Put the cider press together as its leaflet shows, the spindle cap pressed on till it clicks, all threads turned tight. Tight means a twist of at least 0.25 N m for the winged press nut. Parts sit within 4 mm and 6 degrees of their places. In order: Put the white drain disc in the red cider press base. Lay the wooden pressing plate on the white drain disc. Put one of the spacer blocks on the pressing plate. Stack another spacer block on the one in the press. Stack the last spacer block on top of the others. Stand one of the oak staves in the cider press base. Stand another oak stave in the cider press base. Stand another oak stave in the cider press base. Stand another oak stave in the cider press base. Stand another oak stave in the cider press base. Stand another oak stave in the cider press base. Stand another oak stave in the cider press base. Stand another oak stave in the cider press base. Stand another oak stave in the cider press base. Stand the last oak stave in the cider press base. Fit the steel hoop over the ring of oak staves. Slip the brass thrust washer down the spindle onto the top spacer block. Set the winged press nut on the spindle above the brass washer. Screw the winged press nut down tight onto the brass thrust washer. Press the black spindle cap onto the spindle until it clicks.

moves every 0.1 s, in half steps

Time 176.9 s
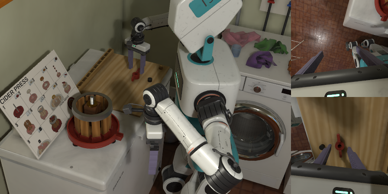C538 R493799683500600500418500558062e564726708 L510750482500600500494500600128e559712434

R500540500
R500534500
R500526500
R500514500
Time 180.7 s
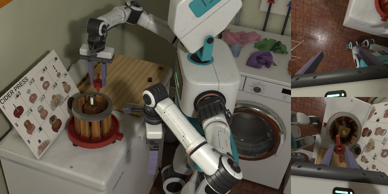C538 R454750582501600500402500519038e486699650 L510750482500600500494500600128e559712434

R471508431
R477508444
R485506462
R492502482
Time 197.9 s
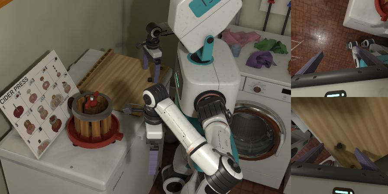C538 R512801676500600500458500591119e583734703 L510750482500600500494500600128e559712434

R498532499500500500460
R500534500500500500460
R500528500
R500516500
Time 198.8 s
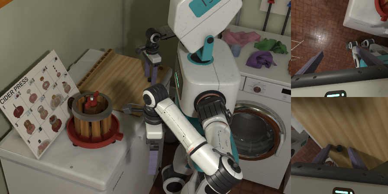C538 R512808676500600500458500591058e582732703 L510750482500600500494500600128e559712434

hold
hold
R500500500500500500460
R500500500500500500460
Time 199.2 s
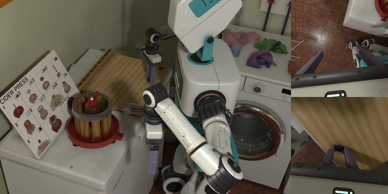C538 R512808676500600500458500591024e582732703 L510750482500600500494500600128e559712434

R500500500500500500476
hold
R500496500
R500478500e501506498
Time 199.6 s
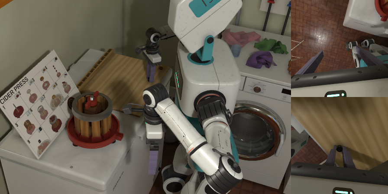C538 R512807676500600500458500591022e582732703 L510750482500600500494500600128e559712434

R499454497e501510498
R487432490500496500500e483506506
R472418478501492498500e452496518
R453426460501486498500e415484525
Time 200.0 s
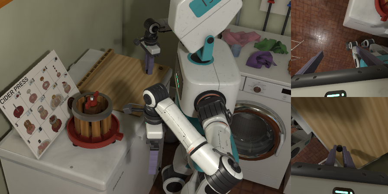C538 R508792672499600501454499589022e578734705 L510750482500600500494500600128e559712434

R439442442501482498500
R437452426499478497500
R442454417498478499500
R448456413499478502500
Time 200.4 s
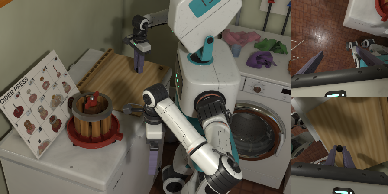C538 R495781656501600501441500581022e551725708 L510750482500600500494500600128e559712434

R451456412499478502500
R452456413497478501500
R455456412497478501500
R455454412497478501500e402450449
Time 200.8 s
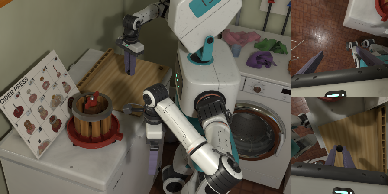C538 R485771637500600501428500569022e527716701 L510750482500600500494500600128e559712434

R453454411500478500500e410448445
R455456412500478500500
R455456412499478502500
R455454412497478501500
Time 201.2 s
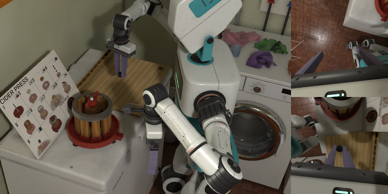C538 R475761618500600501417500556022e507705687 L510750482500600500494500600128e559712434

R455456412497478501500
R455458412499478502500
R455460412499480502500e454466415
R454468413499484502500
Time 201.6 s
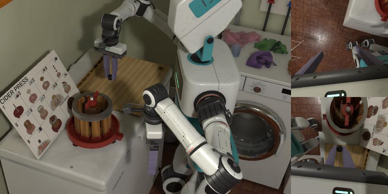C538 R465752598500600501410500543022e494698669 L510750482500600500494500600128e559712434

R455480418499488502500
R455494422499492502500
R456502427499496502500
R457508429
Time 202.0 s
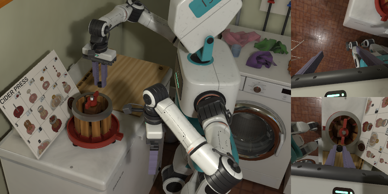C538 R456751581501600501407500538022e487696650 L510750482500600500494500600128e559712434

R459510435
R466510448
R475508465
R488504482
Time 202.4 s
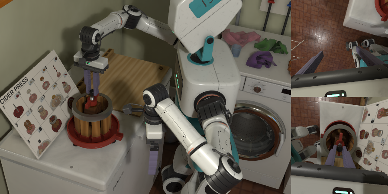C538 R450752571500600501408500538022e484697637 L510750482500600500494500600128e559712434

hold
hold
R499500502
hold
hold
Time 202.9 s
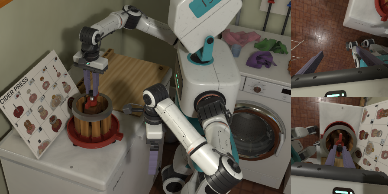C538 R450753571500600501408499538022e484697636 L510750482500600500494500600128e559712434

R500512500
R500522500498500499500
R500522500
R500518500
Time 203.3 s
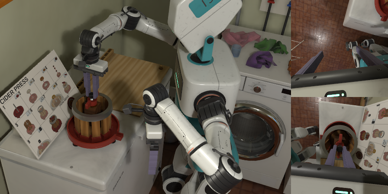C538 R450756571500600500408500538022e484699637 L510750482500600500494500600128e559712434

R500514500
R500510500
R500510500
R500514500
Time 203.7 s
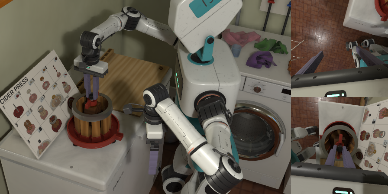C538 R450757571499600500408500538022e483700638 L510750482500600500494500600128e559712434

hold
hold
R500508500
R500502500
R500498500
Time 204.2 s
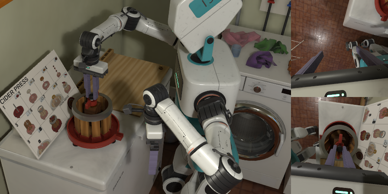C538 R449758571500600500408500538022e483700638 L510750482500600500494500600128e559713434

R500496500
hold
hold
hold
R500500500
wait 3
R500500500500500500540
R500500500500500500540
R500500500500500500540
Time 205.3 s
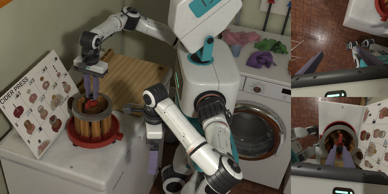C538 R449758571500600500408500538028e483700638 L510750482500600500494500600128e559712434

R500500500500500500540
R500500500500500500540
R500500500500500500539
hold
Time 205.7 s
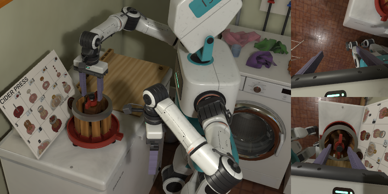C538 R449757571500600500408500538062e483700638 L510750482500600500494500600128e559712434

hold
hold
hold
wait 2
R500492500
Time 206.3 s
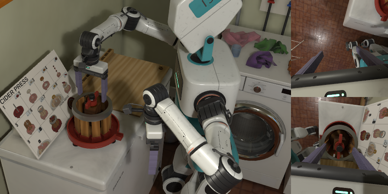C538 R449757571500600500408500538100e483700638 L510750482500600500494500600128e559712434

R500472500
R502450501
R506438502
R517440511
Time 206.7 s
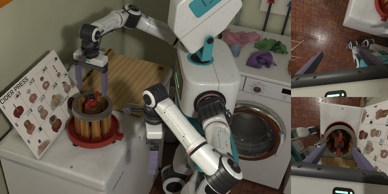C538 R450748571500600500408500538100e485696636 L510750482500600500494500600128e559712434

R546456526
R568470540
R582482547
R586488549
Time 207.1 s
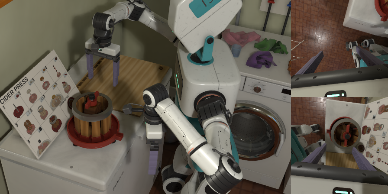C538 R463741579499600499408499538100e488692647 L510750482500600500494500600128e559712434

R585490546
R573492539
R553496529
R532498517
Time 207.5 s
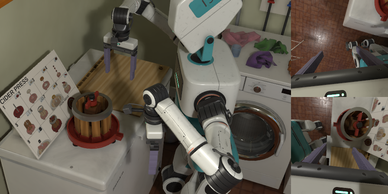C538 R478739587499600499408499538100e493691659 L510750482500600500494500600128e559713434

R514498508
Re504494501
hold
hold
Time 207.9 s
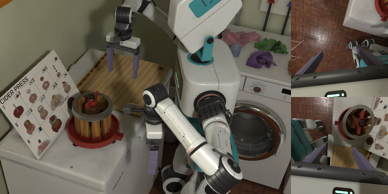C538 R480739588500600500408500538100e494690660 L510750482500600500494500600128e559712434

hold
hold
hold
hold
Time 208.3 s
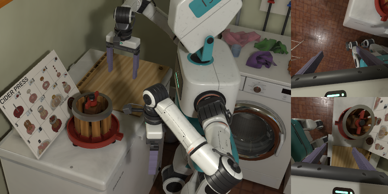C538 R480739588500600500408500538100e494690660 L510750482500600500494500600128e559712434

hold
hold
hold
hold
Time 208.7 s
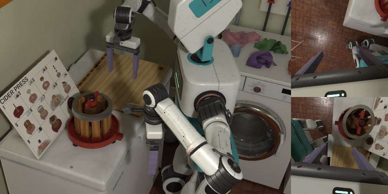C538 R480739588500600500408500538100e494690660 L510750482500600500494500600128e559712434

done
